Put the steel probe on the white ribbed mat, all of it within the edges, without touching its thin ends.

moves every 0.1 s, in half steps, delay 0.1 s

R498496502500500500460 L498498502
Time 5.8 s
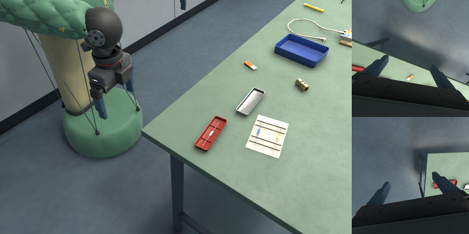C545 R456631395500600500548500588110e335546420 L511623531500600500548500588110e546586651

R486498503500498500460
R466502505500492500460
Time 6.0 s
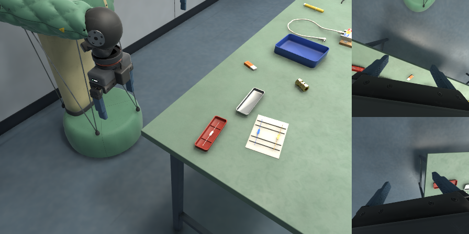C545 R456631395500600500548500588108e334546420 L511623531500600500548500588110e546586651

R442506506500486500460
R422510506500482500460
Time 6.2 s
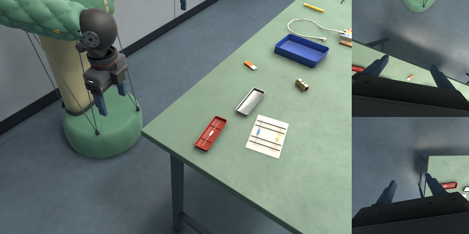C545 R452632395500600500544500590066e331548420 L511623531500600500548500588110e546586651

R407516505500480500460
R406520507500480500500
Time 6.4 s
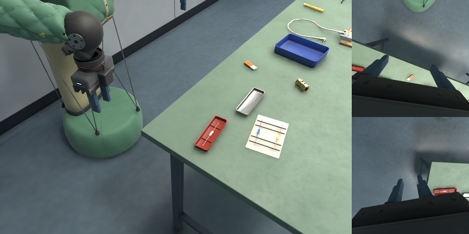C545 R443633395500600500538500593027e322553420 L510623531500600500548500588110e546586651

R418520507500482500500
R442516506500486502500
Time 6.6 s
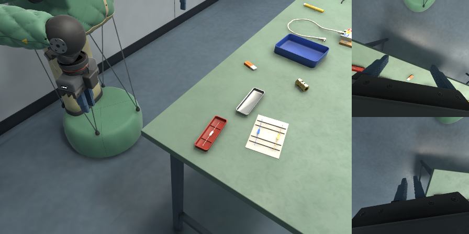C545 R433636396501600500531499595018e311563420 L510623531500600500548500588110e546586651

R460510506498490502500
R469506506498492502500
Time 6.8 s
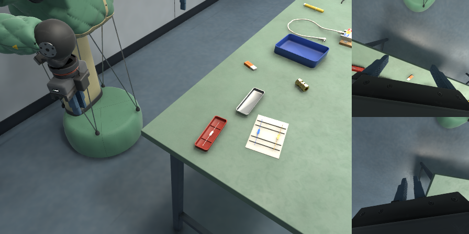C545 R428638396501600500526499596018e304573419 L510623531500600500548500588110e546586651

R466508505500492502500
R462508504500494500500e481584496
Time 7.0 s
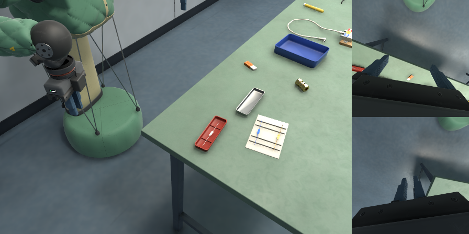C545 R426639396500600500523500597018e301578420 L511623531500600500548500588110e546586651

R462508506500494500500e482634493
R465512507500492500500e496642499
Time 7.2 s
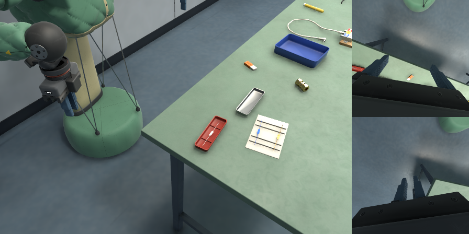C545 R422640397500600500521500598018e298589419 L511623531500600500548500588110e546586651

R469516506500492502500e503616504
R473512508498492502500e506588507
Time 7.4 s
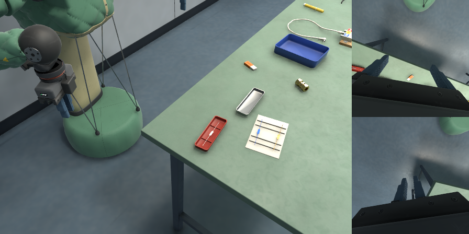C545 R419641397501600500518500598018e297610419 L510623531500600500548500588110e546586651

R471512508498494502500e498564511 L501496506
R469514508500494500500e495552513
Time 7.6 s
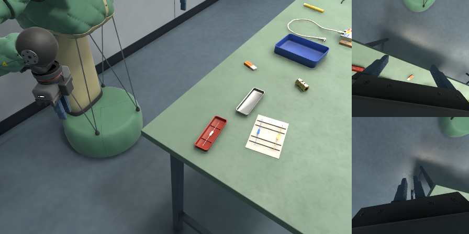C545 R416643397500600500516500599018e298623420 L511623531500600500548500588110e546586651

R469514506500492500500
R471512506500492500500
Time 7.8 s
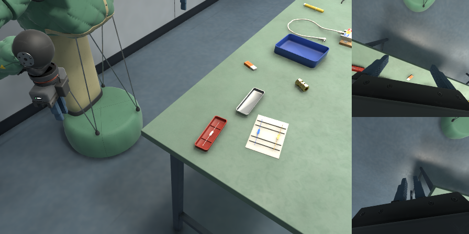C545 R413645398501600500514500599018e297630422 L511623532500600500548500588110e546586651

R465528509500488502500
R455556517500482502500
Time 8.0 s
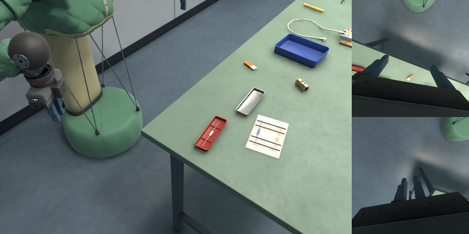C545 R410647398501600500510500599018e296636424 L511623531500600500548500588110e546586651

R473574526500478500500e473546530
R520572529498476500500e490486500
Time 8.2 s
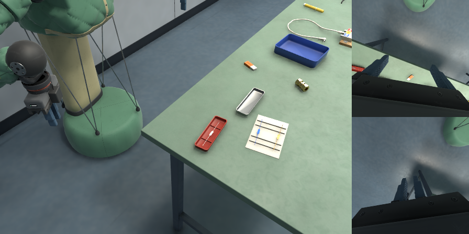C545 R406654400500600501503499600018e293645428 L511623531500600500548500588110e546586651

R552554526498478500500e515444472
R557532519500482500500e525434464
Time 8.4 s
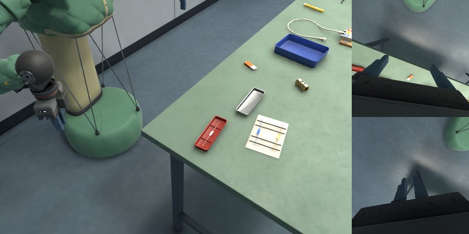C545 R410662403500600500494500600018e292645430 L510623532500600500548500588110e546586651

R549516512500486500500e530438465
R545508511500488500500
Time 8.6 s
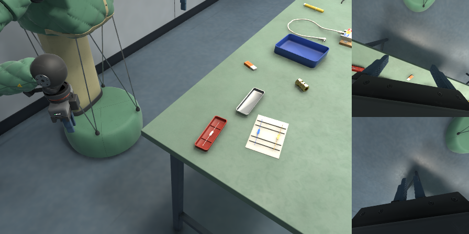C545 R415665404500600500488500599018e294639426 L511624531500600500548500588110e546586651

R543508510500490498500
R538504508500492498500e534456475
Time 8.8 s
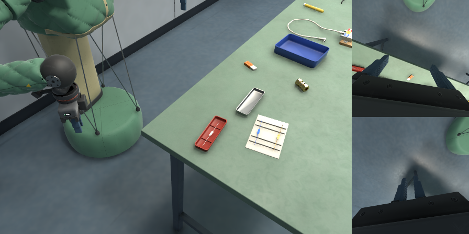C545 R420666405499600500484500599018e296633423 L511623531500600500548500588110e546586651

R534502507500492498500e537484480
R534500505500492498500e544526487
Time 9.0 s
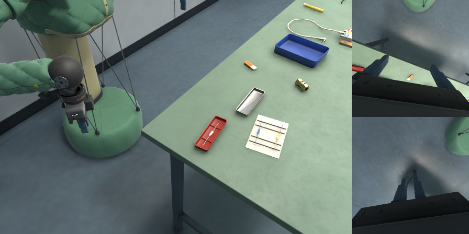C545 R424667406499600500481500598018e299628421 L511623531500600500548500588110e546586651

R534502507500492498500
R534502507500492500500
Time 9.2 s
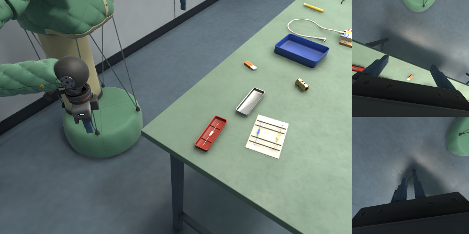C545 R428668406500600500478500598018e302628419 L511623531500600500548500588110e546586651

R540502508500490500500
R561504510500486500500
